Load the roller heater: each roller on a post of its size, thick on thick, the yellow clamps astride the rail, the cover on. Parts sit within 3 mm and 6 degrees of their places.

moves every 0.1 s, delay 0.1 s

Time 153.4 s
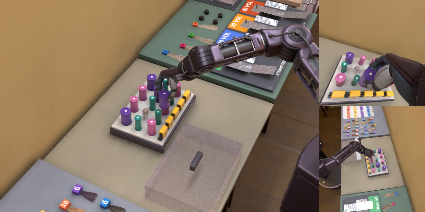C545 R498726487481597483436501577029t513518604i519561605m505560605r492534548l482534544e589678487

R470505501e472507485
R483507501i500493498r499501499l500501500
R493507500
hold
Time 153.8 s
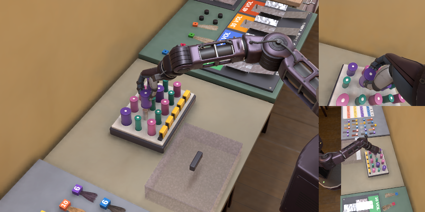C545 R486727488481597483436500577029t513518604i520561605m505560605r492535548l482535543e578681481

R500501499
hold
hold
R500505499501500499500
R501510498502500499500
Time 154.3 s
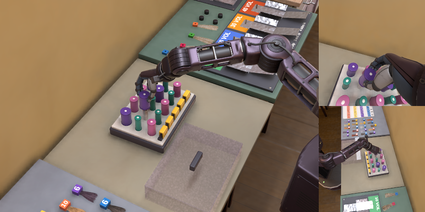C545 R485728488480597484437500577029t513518604i520560605m505560605r491535547l482535543e577682481

R500514498502500499500
R500514498
R500518498
R500521498
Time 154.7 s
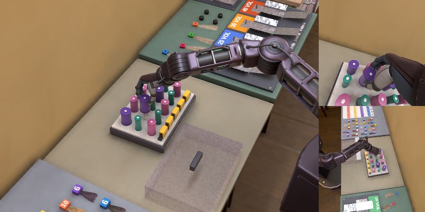C545 R485733488481597486437499577029t513518604i520560605m505560605r491535547l482535543e576683481

R500523499
R500520499
R500512499
hold
